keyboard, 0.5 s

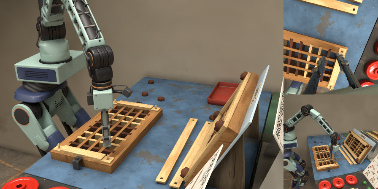R -138 567 1000, 0 100 0, 12 0 -99, 41. Base. Camera 658, -1 38 92, 100 3 0

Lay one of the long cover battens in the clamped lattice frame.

> d76 f1 w1 q21
